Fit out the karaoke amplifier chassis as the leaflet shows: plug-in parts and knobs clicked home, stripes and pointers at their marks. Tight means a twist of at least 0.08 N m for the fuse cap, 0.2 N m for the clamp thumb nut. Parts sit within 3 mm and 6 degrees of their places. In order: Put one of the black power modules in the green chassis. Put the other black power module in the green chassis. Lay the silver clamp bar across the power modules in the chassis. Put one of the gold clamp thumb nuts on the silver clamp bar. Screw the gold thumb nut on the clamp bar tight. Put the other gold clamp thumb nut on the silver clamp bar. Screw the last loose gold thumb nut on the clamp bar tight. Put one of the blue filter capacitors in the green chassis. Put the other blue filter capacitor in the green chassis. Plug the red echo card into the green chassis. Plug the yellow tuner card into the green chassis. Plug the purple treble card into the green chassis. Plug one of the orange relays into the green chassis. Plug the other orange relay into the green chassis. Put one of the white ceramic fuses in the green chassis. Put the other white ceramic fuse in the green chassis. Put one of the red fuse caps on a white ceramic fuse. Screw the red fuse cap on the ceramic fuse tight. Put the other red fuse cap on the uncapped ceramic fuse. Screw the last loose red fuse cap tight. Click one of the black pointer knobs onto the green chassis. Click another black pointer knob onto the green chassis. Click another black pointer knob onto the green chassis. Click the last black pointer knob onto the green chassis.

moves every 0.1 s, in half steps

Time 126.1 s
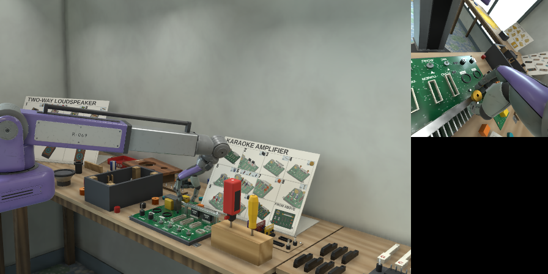C512 R488643656500600500403500523030t515525622i524570623m507570623r492532578l482532570e493589644

Rt500506500i500496500m500494500
Rt500506500i500495500m500494500
Rt500501499i500493499m500494499
R498500500500502500500i500494499m500499499
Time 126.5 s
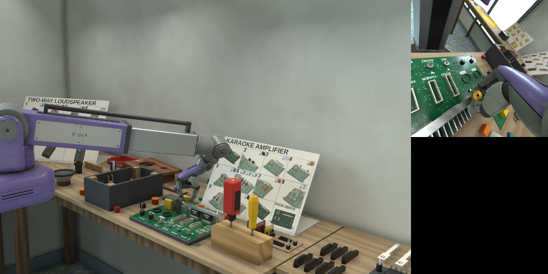C512 R488643656500600500403500523021t515529623i524565623m507565623r492532578l482532570e493589644

Ri500496499
R500498498500506500500t501508498i500499500m500497499
R500498498500514500500t501514496i499497499m499494498r500499496l501500497
R500498498500536500500t501510498i499498500m500496499l502499496
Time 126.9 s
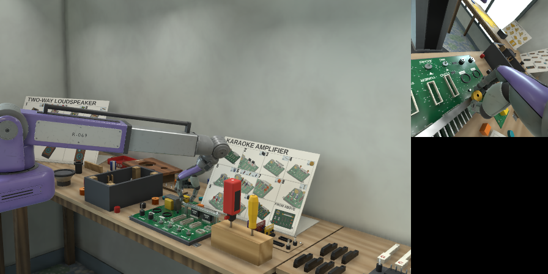C512 R488643656500600500404500528019t515530622i524564623m506564623r492531577l482532569e493589643

R498498498500560500500i499496499m500495498r500499496
R498498498500586500500t502510497i499495499m500494498r500499496l501499496
R498498500500602498500t502512497m499493498r500499496l501499496
R498498500502608498500t503514496i499495499m499493498r500499496
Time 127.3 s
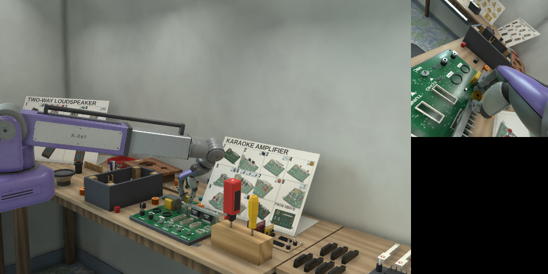C512 R488643656500600499432500573018t514530622i524563623m506564623r492530573l483530564e486589631

R498498500502610498500t503515495i499494498m500492497r500499496l501500496
R498498498502610500500t503517494r500499496
R498498500500612498500r500499496l501500497
R498498500500612498500i499494499r500499496
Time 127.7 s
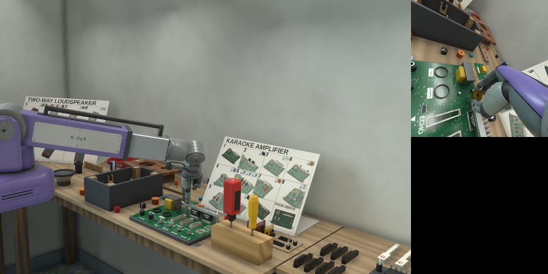C512 R488643656499600499492500600018t514531622i524563622m506563623r492529569l483530560e468588621

R496498500500610498500t503516495r500500496l500501498
R496498500500610498500
R498500502500608498500
R498498502500592496500t504515495i498493498m499491497r500500497
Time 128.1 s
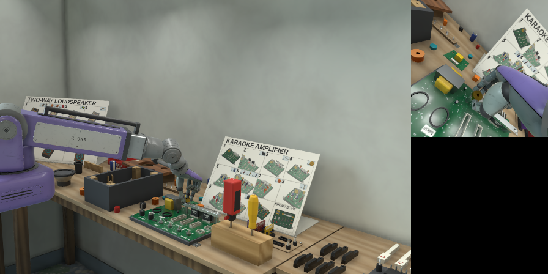C512 R488643656498600500570501571017t514531622i524563623m507564623r492529565l483531557e449587624

R498498502500570496500
R498498502500540498500
hold
hold
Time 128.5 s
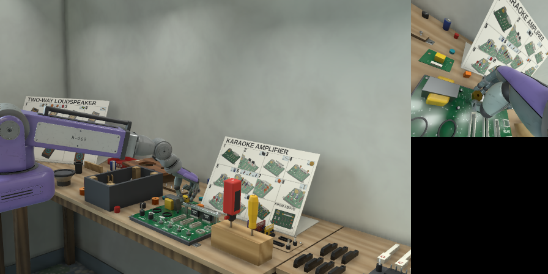C512 R487643656499600501589500545017t514531622i523563623m506563623r492529564l483531557e443587629

hold
R500498500t502508498i500497500m500496499r500500499
R500498500498498498500t500499500i501500500m500499500r500500501
R500498500498494498500i500501500m500501500r499500500
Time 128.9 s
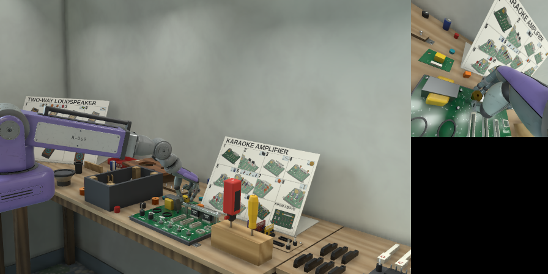C512 R488643656500600500589500545019t514530622i524564623m506564623r493529564l483531557e443587629

R500500500500488500500r500500499
R500500500500468500500t501500500i499502500m500501500r500500499
R500500498500444500500t500499500i500502500m500501500
R500500498500418500500t500495500i500505500m500505500r500500501l500500501
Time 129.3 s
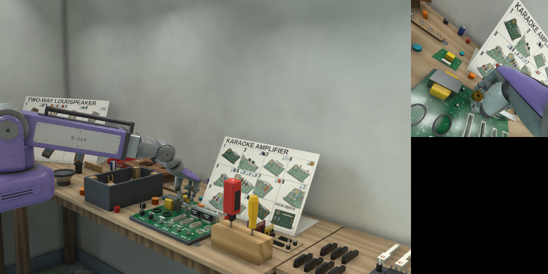C512 R487643656500600500573500568023t514528622i523566623m506566623r493529565l483531557e446587626

R500498498500398502500t500495499r500500503l500500502
R500498498502388502500r499501509l500500508
R500498498502388502500t501500500m501501500l500500506
R502498498502386502500l500501509
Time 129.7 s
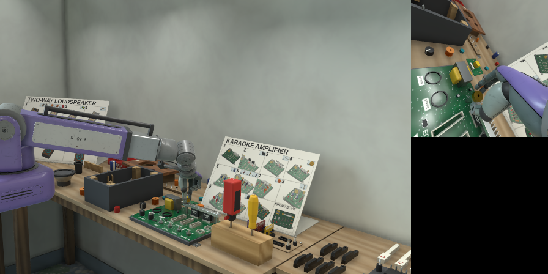C512 R487643656500600499506501600031t514524622i524570623m506570623r492529573l483531564e463588621

R502498498502386502500r500501503
R502498498500386502500r500501503l500501506
R500500500500386502500r500501503l500501502
R500500500498388502500l500501502
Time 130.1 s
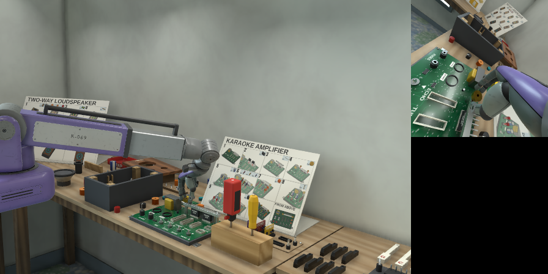C512 R488643656501600501434500575030t515525622i524570623m507570623r492531578l482532569e483589628

R500498498498390502500l500501502
R500496498498406502500
R500498498498430502500
R498498500498460502500
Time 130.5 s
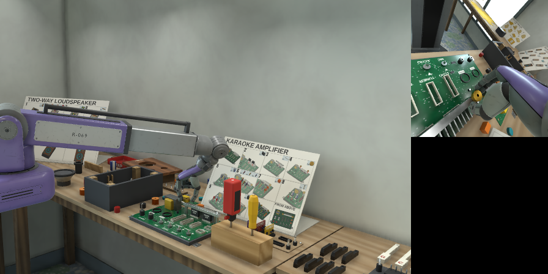C512 R488643656500600501403500526030t515525622i524570623m507570623r492531578l482532570e492589642

hold
hold
R500500498
hold
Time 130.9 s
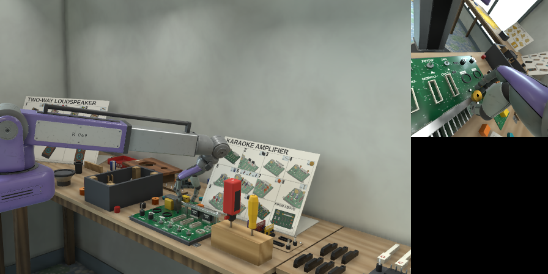C512 R488643656500600500403500523030t515525622i524570623m507570623r492531578l482532570e493589644

hold
Rt500502500i500497500m500497500
Rt500505500i500493500m500494500
Rt500505500m500494500
Rt500505500i500493499m500494499
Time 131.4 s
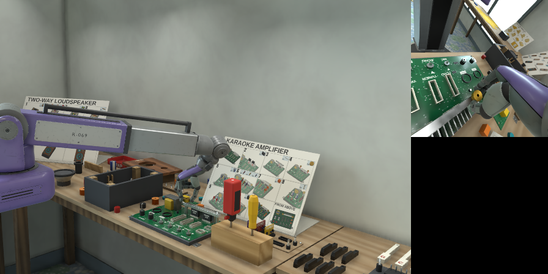C512 R488643656500600500403500523022t515529622i524565623m507565624r492531578l482532570e493589644

R498498498500502500500t500502500i500499500m500498500
R500498498500504500500t501506498i500496499m500496498r500500499
R500498498500506500500t501512496i499494499m499494497r500499496l501499497
R500498498500512500500t502516494i499492498m499491496l501499496
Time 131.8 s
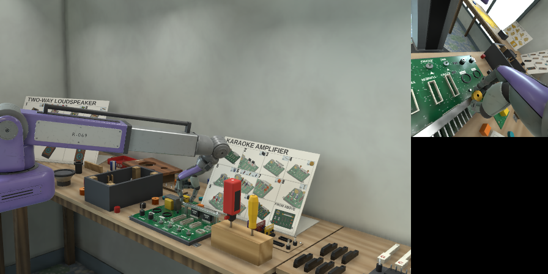C512 R488643656500600500403500525019t515530622i524563623m507565623r492531578l482532570e493589643

R498498498500536500500t502514495r500499496l502499496
R498498500500562500500t502514495i498492498m500491497r500499496l502499496
R498498498500586500500i498492498r500499496l501499496
R498498498502600498500r500499496l501499496
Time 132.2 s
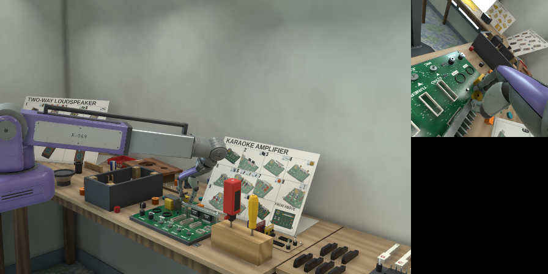C512 R488644656499600499419500559018t514531622i524562623m506564623r492530573l484531564e489589634

R498498498502608498500r500499496l501499496
R498498500502610500500r500499496
R500498500500610500500t503515495r500499496l500500498
R500498500500612498500r500499496
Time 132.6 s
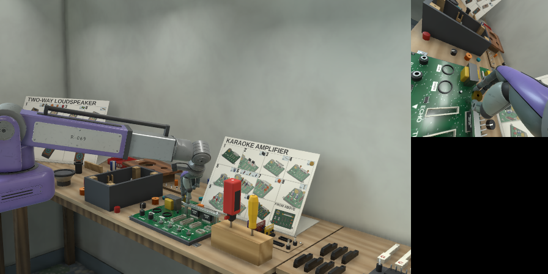C512 R488644656499600500473500596018t514530622i524562623m506563623r492528569l484530560e473588622

R498498498500612498500
R498498498500612498500r500500497l500501499
R498498498500610498500
R498498500500608496500
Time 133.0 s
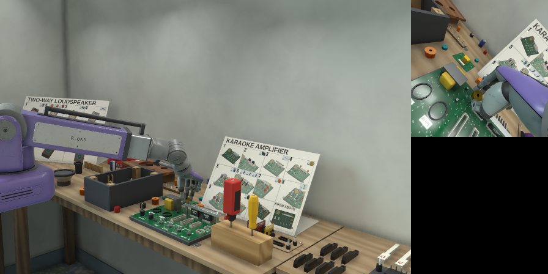C512 R488644656498600500556501583018t515531622i524562623m506564623r492528566l483530558e453588622

R498498500500590496500r500500497l500501499
R498498500500570498500
R500498500500540498500
hold
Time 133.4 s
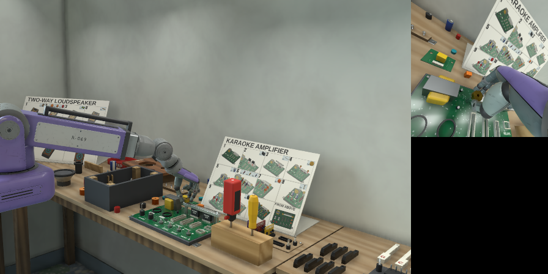C512 R488644656499600501589500546018t514531622i524562623m506564623r492528564l483531556e443588629

hold
hold
Rt501508498i499496499m500496499
R500498500498498500500t500501500i500501500m500501500r500500501
R500498498500494500500t500499500r500500501
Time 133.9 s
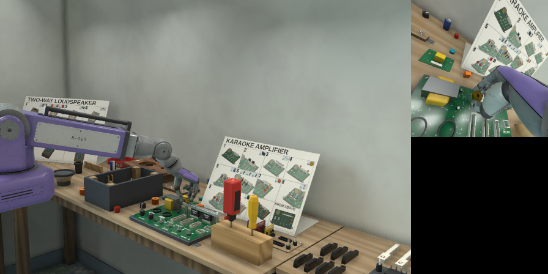C512 R488643656500600501589500545018t514530622i524563623m506564623r492528564l483531556e443587629

R500498498500488500500i500501500r500500499
R500498498500468500500t500499500i500501500m500501500r500500499
R500500500500444500500i500501500
R500500498500418500500t500496500i500504500m500505500
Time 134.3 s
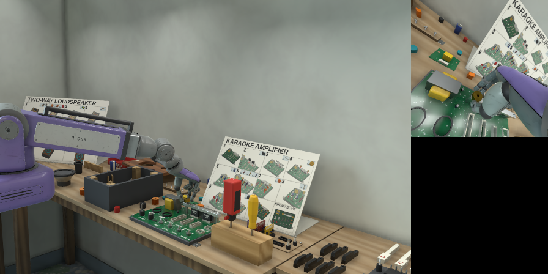C512 R487643656500600500577500563022t514528622i524565623m506566623r492528564l483531556e446587626

R500500498500400500500t500495499m500504500
R500498498502388502500t500497500r500500501l500500501
R500498498502386502500i500502500r499501505l500499505
R500498498502386502500t501501500r499501505l500499508
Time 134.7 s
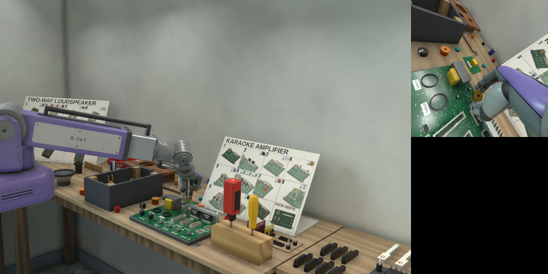C512 R487644656501600499515501599030t514524622i524568623m506570623r492528566l483531558e463588621

R502498498502388502500r499502509l500500506
R502498500500386502500i500501500l500501508
R500498500500386502500r500502506
R500500498498386502500r500501503l500501503
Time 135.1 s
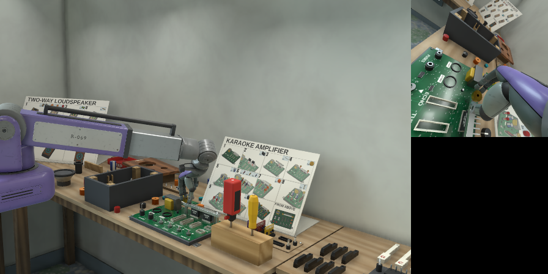C512 R488643656501600500441501581030t515525622i524570623m506570623r491530576l483531567e483589628

R500498498498392504500r500501502l500501502
R500498500498408504500l500501502
R500498500498430502500
R498498498498460502500l500501502
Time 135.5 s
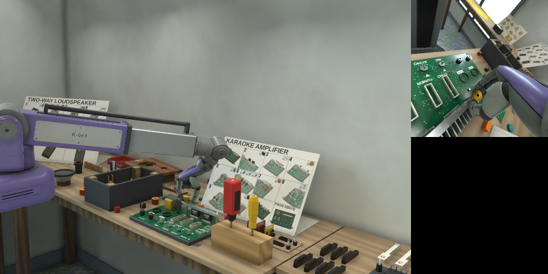C512 R488643656500600500405500530030t515525622i524570623m506570623r491531578l482532569e492589642

hold
hold
R500500500500500500500l500500501
hold
hold
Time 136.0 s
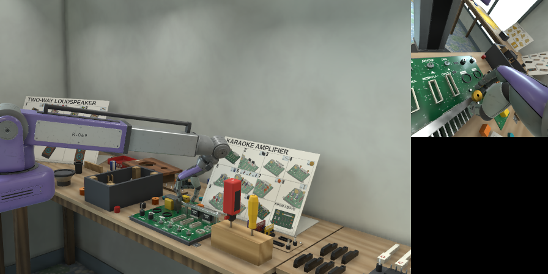C512 R488644656500600500403500523030t515525622i524570623m506570623r491531578l482532570e493589644

R498498498t500503500i500497500m500495499
Rt500504500i500496500m500494499
Rt500504500i500496500m500494500
R500498498500502500500t500504500i500496500m500495500
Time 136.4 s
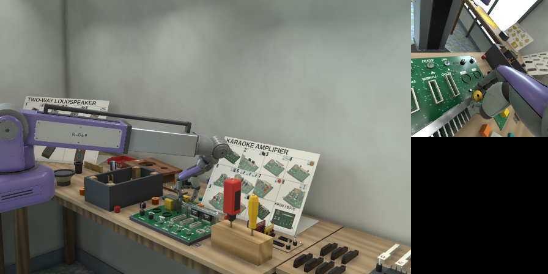C512 R488643656500600500403500523023t515528622i524566623m506565623r491531578l482532570e493589644

Rt500504500i500496500m500501500
R500498498500502500500t500499500i500496499
R500498500500506500500i500495499
R498500500500514500500t500504499i499499500m500496499
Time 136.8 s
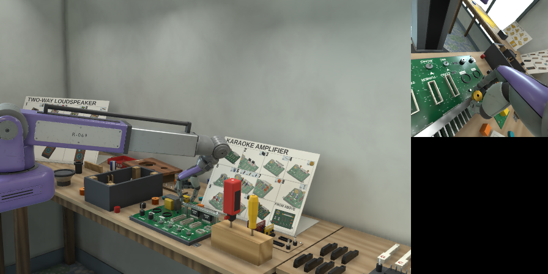C512 R488643656499600500403500526021t515528622i524563623m506566623r491531578l482532570e493589643

R498500498500536500500t501510497i499496499m500493498r500499496l501499498
R500498498500560500500l501499496
R500498498500584498500t501510497i499495499r500499496l502499496
R498498498500600498500t502511497i499494499m500493498r500499496l502499496
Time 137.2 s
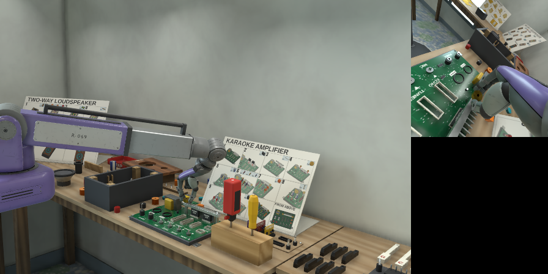C512 R488644656500600499425500566018t515530621i524563623m507564623r492530575l483531566e489589634

R498498498502610498500t501512497r500499496l501500496
R500498500502612500500t502514496i499493498m499492497r500499496l501499496
R500498498502610500500t502515495m499492497r500499496l501499496
R498498498500612498500r500499496l501500496
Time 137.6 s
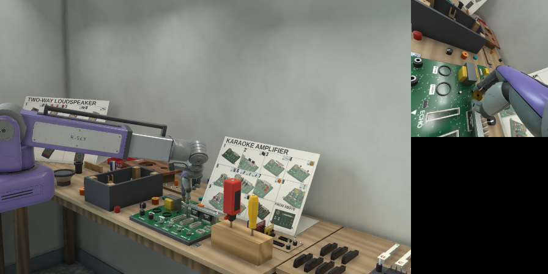C512 R488644656499600500491500600017t515531622i524563623m506564623r492529570l484530561e473589622

R498498500500612498500r500499496
R498498500500612498500r500499496
R500498500500610498500r500500496l500500499
R498498500500608496500
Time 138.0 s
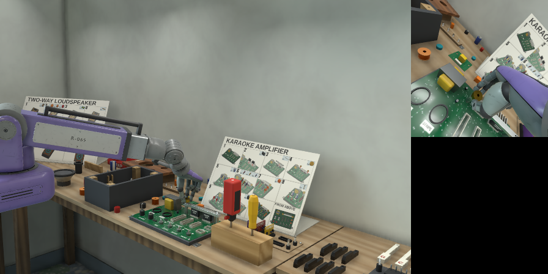C512 R488644656498600500563501577017t515531622i525562623m506564623r492528567l484531558e453588622

R498498500500590496500
R500498500500570496500t503514495i498492498r500500497l500501500
R500498500500540498500
hold
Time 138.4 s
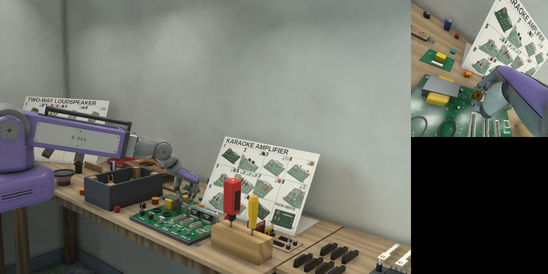C512 R487644656500600501589500545017t515531621i524562623m506564623r492528565l483531557e443588629

Rt503511497i498494499m500493498r500500497
R500498500498500500500t503509497i498495499m500495498
hold
hold
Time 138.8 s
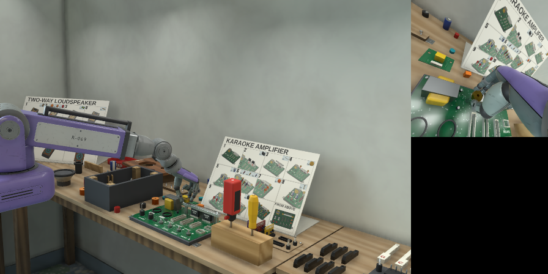C512 R488644656500600500589500545018t515530622i523563623m506564623r492528564l483531556e443588629

Rt502510497
Rt501505499i500497500m500497499r500500499
Rt500500501i501500500m500500501r500500501l501500500
R500498498500496500500t500499500i500501500m500501500r499500500l501500500
R500498498500492500500r500500499l499500500
R500500498500478500500t500499499i499501500m500501499r500500499l499500500
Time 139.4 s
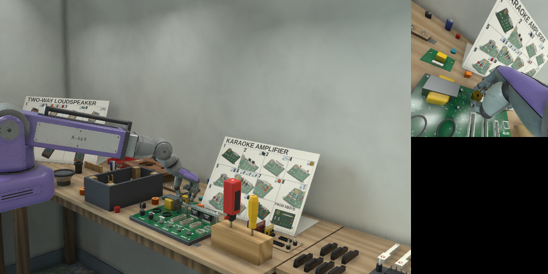C512 R488643656500600500587500549021t515529622i524564623m506565623r492528564l483531556e443587629

R500500500500458500500i500501500m500501500
R500500498500432500500t500496500i500505500m500505500l501500500
R500498498500408500500m500504500
R500498498502392500500r500500501l501500501
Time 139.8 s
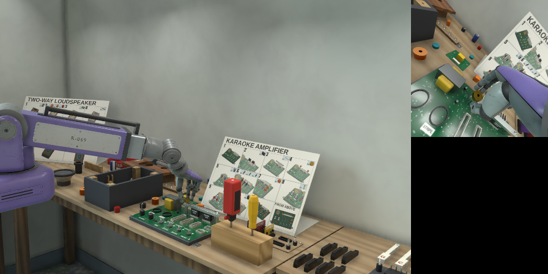C512 R487644656500600499552501585029t515525622i524568623m506569623r492528564l483531556e451588623

R500498498502388502500t500499500r500500503l500499505
R500498498502386502500i500501500r499501509l500500510
R502498498502386502500r499501507l500499508
R502498498502388502500l500501508
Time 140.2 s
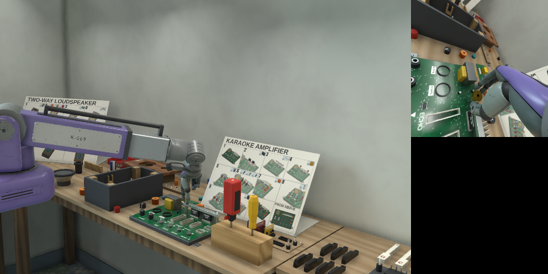C512 R488643656501600500477500597030t515525622i524570623m506570623r492529573l483530564e471588622

R500500498500388502500r500501503l500501505
R500500500498386502500r500501503l500502505
R500500500498386502500r500501503
R500498500498398504500
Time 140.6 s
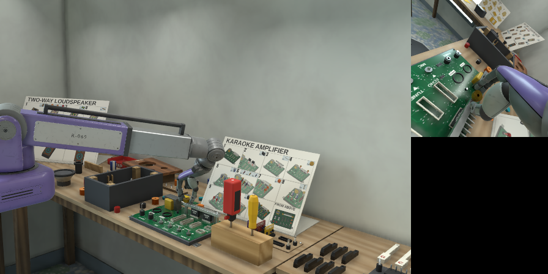C512 R488644656501600501415500553030t515525622i524570623m506570623r492531577l482532569e488589633

R500498498498416504500m501500500r500501501l500501502
R500496498498446502500
R500498498498474500500
Rl500500501
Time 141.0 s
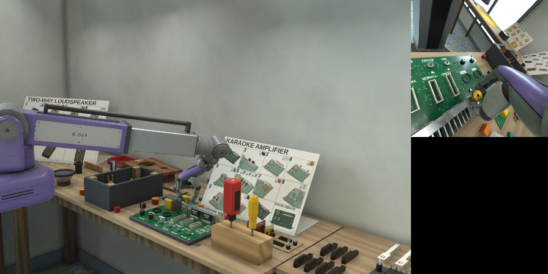C512 R488644656500600500403500523030t515525622i524570623m507570623r492531578l482533570e493589643

hold
hold
Rt500503500i500495500m500496500
Rt500505500i500494500m500495500
Ri500493499m500495500
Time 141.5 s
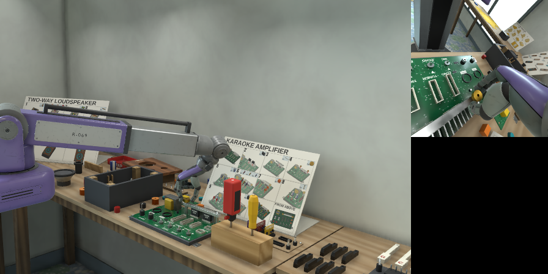C512 R488644656500600500403500523026t515526622i524567623m507568623r492531578l482532571e493589644

R498498498500502500500t500504500i500493499m500495500
Rt500504500i500499500m499500500
R500498498500502500500t500502499i500499500m500498499
R500498500500506500500t501508497i499497499m500495498r500499497l501500498
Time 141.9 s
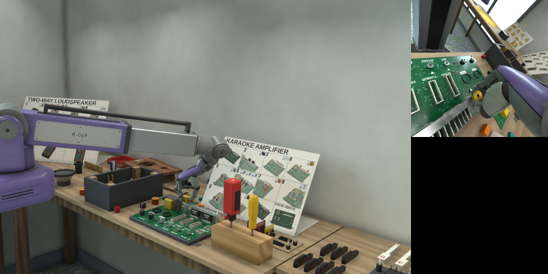C512 R488644656500600500403500524020t515529622i524564623m506566623r492531578l482532571e493589643

R500498500500514500500t502513495i499493498m500492497r500499496l502499496
R498498498500536500500t502514495i498492498m499491497r500499496
R498498498500560500500r500499496l502499496
R498498498500586500500r500499496l501499496
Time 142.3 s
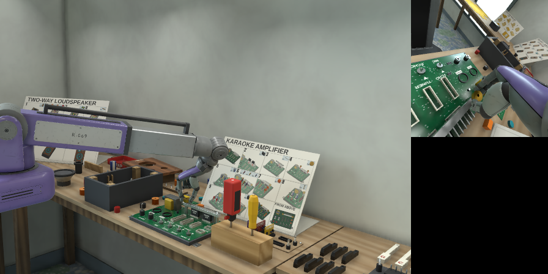C512 R488644656500600499408500540018t515531621i524563623m506564623r492531575l483531567e491589638

R500498500500600500500r500499496l501499496
R500498500502608498500r500499496l501499496
R498498500502612498500r500499496l501500496
R498498498502610498500r500499496
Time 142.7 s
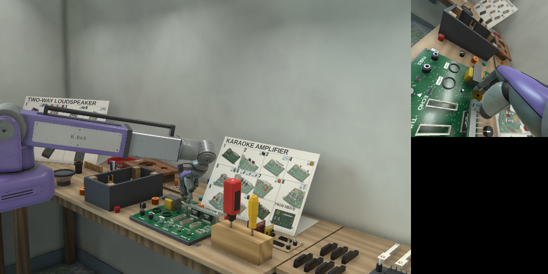C512 R488644656499600499464500593018t516531621i523563623m506564623r492529570l484530561e478589624

R500498498500610498500t500514495r500499496l500500498
R500498500500610498500r500499496l500500498
R498498500500610498500
R498498498500608498500
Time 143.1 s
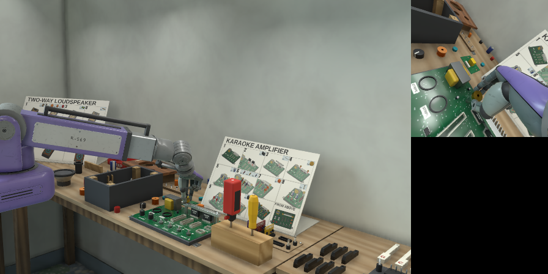C512 R487644656499600500539501592018t515531621i523563623m506564623r492528566l483530558e458588621

R500500498500606498500t501513496r499501498l500501499
R500498498500590498500
R500498500498570498500
R500498500498540498500r500500498
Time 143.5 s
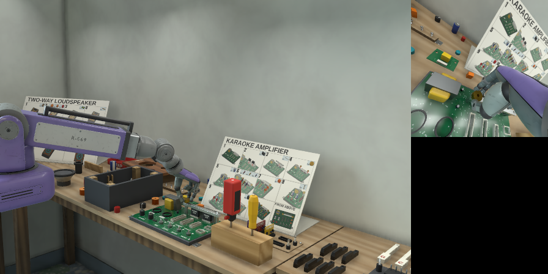C512 R487644656499600501586501551018t515531621i523563623m506564623r492529565l483531556e444588628

hold
hold
hold
Rt500507498i500496499m500496498r500500499
R500498498500498500500t499500500i500501500m500501500r500500501
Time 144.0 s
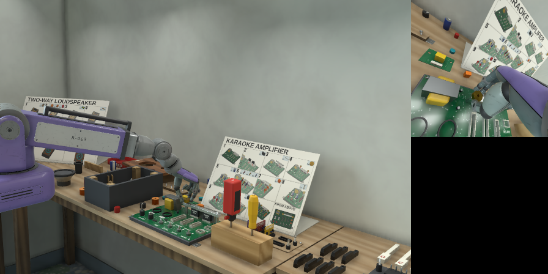C512 R488644656500600500589500545018t514530621i523562623m506564623r492528564l483531556e443588629

R500498498500494500500t500499500r500500501
R500498498500488500500r499500500
R500500498500468500500t500499500i500501500m500501500r500500499
R500500498500444500500i500501500
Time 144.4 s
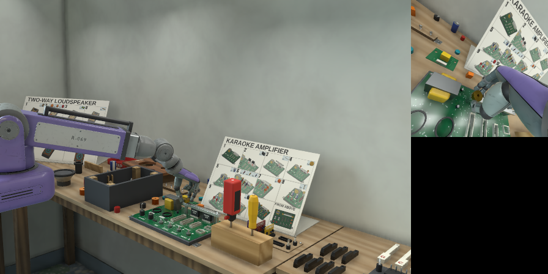C512 R487644656500600500581500559022t515528622i523565623m506566623r492528565l483531556e444588627

R500500498500418500500t500496500i500504500m500504500
R500498500502400500500
R500498500502388500500r500500501l500500501
R500498498502386502500t500499500i500502500r500501506l500500502
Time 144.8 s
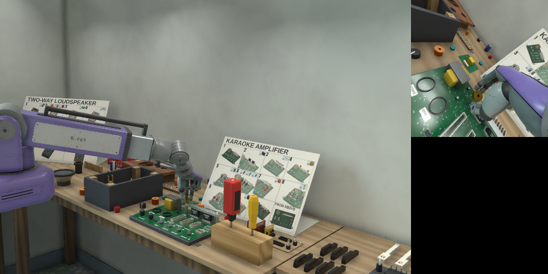C512 R487644656501600499525500597029t515525622i523568623m506569623r492528565l483531557e458588621

R500498498502386502500m500501500l500500507
R502498498502386502500r499502509l500501510
R500498500500386502500i500501500r499502507l499501507
R500500500500388502500r499502506l499501505
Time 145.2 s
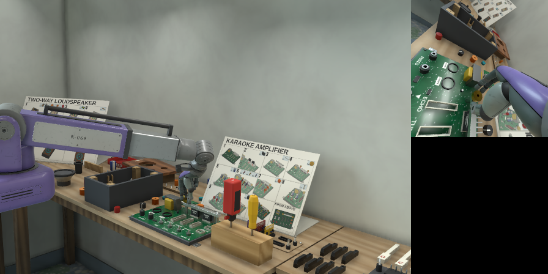C512 R487644656501600500449501586030t514525622i523570623m506570623r491531575l482532566e478589625

R500500498498388502500
R500498498498390502500l500501505
R500496500498406504500
R500498500498430504500l500500502
